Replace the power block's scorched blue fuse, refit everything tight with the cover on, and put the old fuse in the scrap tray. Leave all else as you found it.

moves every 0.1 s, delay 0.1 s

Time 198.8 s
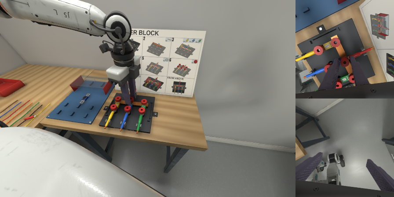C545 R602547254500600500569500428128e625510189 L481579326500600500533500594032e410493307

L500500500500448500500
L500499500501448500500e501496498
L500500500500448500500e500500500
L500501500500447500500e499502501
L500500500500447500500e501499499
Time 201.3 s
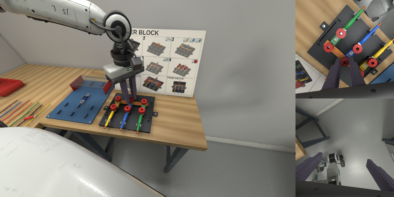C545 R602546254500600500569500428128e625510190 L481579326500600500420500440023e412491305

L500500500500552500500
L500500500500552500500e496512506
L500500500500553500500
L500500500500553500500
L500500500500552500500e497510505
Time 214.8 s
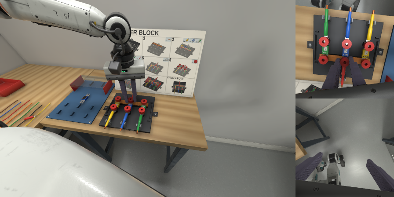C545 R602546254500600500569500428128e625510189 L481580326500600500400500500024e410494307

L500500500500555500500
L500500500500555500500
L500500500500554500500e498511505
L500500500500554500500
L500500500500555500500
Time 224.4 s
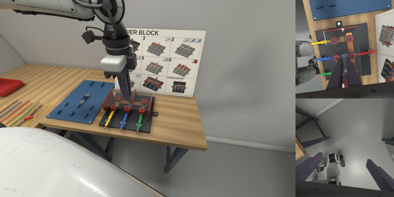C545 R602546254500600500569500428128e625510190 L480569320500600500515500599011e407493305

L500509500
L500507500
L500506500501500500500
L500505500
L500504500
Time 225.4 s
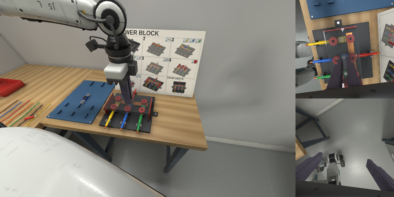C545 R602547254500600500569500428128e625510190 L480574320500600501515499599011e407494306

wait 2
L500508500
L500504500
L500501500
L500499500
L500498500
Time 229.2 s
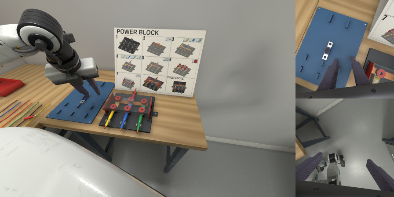C545 R602546254500600500569500428128e625510190 L436575332491594533596499528035e375531288

L466507512510528502500e493567449
L470506509508523502500e497544452
L477504506506516501500e500526463
L487502504504508501500
hold
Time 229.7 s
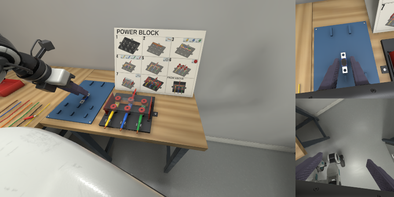C545 R602546254500600500569500428128e625510190 L421579337508588547599499486032e372563264

hold
hold
hold
hold
L500504500
L500509500
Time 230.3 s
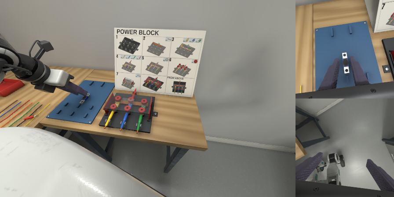C545 R602546254500600500569500428128e625510190 L420579337507587548599500485032e372564263

L500513500
L500514500
L500512500
L500509499
L500505500
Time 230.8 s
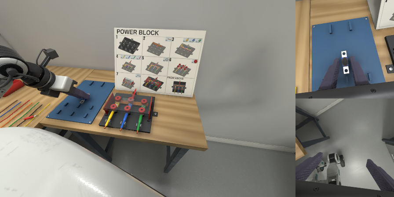C545 R602546254500600500569500428128e625510190 L420585337507588548599500485032e373567259

hold
L500500500
L500500500499500500468
hold
L500500500500500500500
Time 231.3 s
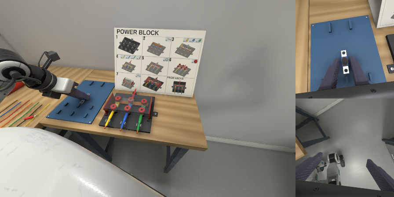C545 R602546254500600500569500428128e625510190 L421586337507588547599500485032e373567259

hold
hold
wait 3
L500498500
L500496500
L500492500
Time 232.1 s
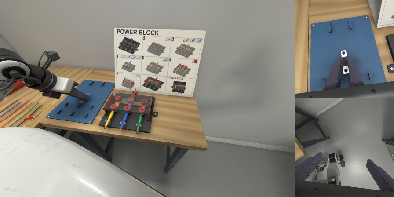C545 R602546254500600500569500428128e625510190 L420586337507588547599500485018e373567259

L499489500
L493487501500498500500e496490503
L484487503500495500500e495488498
L468491506500491500500e498496493
L453496509500487500500e500504489
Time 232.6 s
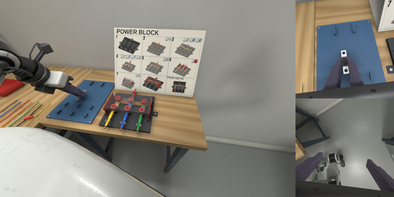C545 R602546254500600500569500428128e625510190 L417580338506588548599500489018e371564260

L446498510501485500500
L443497510501484501500
L442497510500484501500
L442497510500484501500
L442497509501484501500
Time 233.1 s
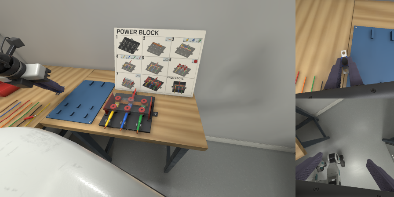C545 R602546254500600500569500428128e625510190 L388578343493588548599499516018e372565256

L442497509501484501500
L442497510500484502500
L442497510500484502500
L442497510501484501500
L442496510501484501500
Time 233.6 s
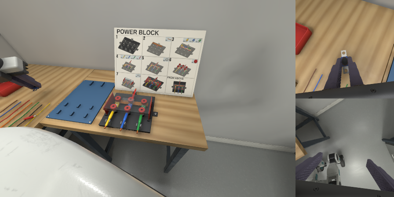C545 R602546254500600500569500428128e625510189 L356577348479588543590500545018e370562258

L443496509501484502500
L443496509501484502500
L442496509501483502500
L442496510500483502500
L444496510500484502500
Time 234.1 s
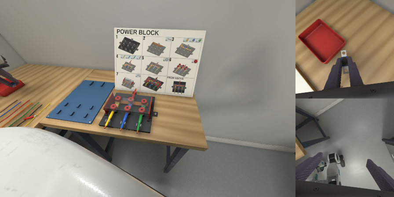C545 R602546254500600500569500428128e625510190 L324575352467587535572499570018e369553267

L447496509501486502500
L457496507501488502500
L469497505501491502500
L483497503501495502500
L494498502
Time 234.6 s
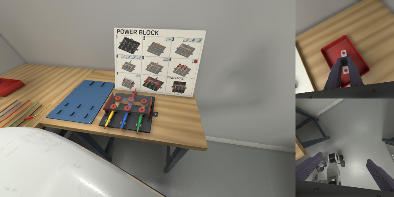C545 R602546254500600500569500428128e625510189 L299574356459587526553499585018e372537283

hold
hold
hold
hold
L499507501500499500500
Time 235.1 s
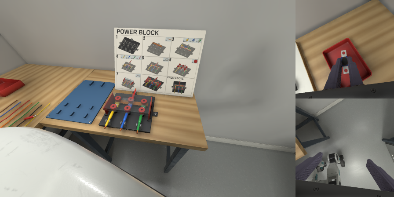C545 R602546254500600500569500428128e625510190 L297573356457587526552500586018e373536284

L498514502500498500500
L498521502
L499525502500499500500
L500522501
L501516500500500499514
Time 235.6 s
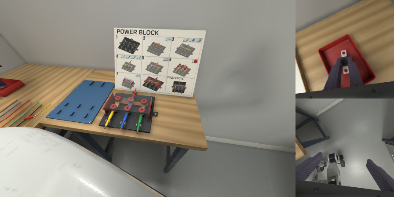C545 R602546254500600500569500428128e625510190 L296583357456586525549500587018e373538283

L501508500
L500502500
hold
hold
hold
L500491500
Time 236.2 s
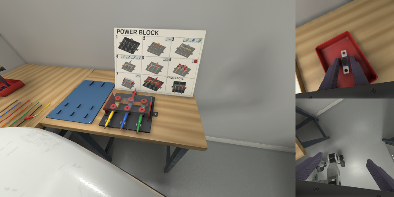C545 R602546254500600500569500428128e625510190 L297586357457587525550500587032e372539283

L500481500
L501469500
L503461499500500501518
L511459494
L518462487499500500539
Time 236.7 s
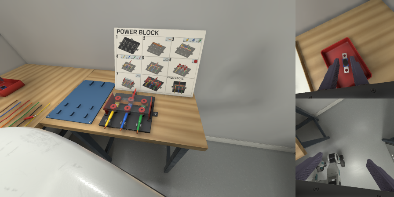C545 R602546254500600500569500428128e625510190 L297574357457587525550499587032e373535285

L523469481
L525476480500499500538
L521484484
L515490489499500500500
L508496495
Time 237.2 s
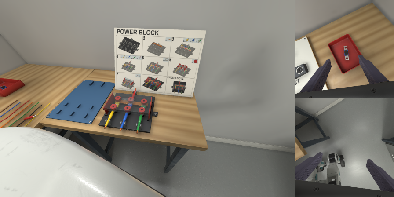C545 R602546254500600500569500428128e625510190 L309558348457586525549499587080e371542279

L502499499
hold
hold
hold
hold
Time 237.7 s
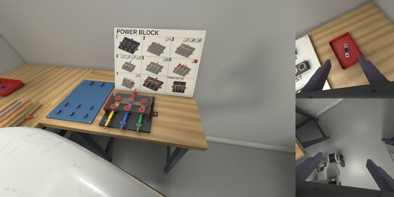C545 R602546254500600500569500428128e625510190 L311556347457587525550500587080e371543279

hold
hold
hold
hold
hold
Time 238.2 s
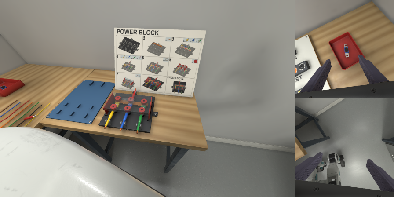C545 R602546254500600500569500428128e625510190 L311556347457587525550500587080e371543279

hold
hold
hold
hold
hold
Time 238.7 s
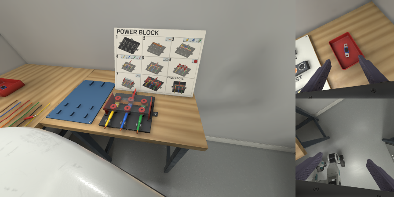C545 R602546254500600500569500428128e625510190 L311556347457587525550500587080e371543279

done
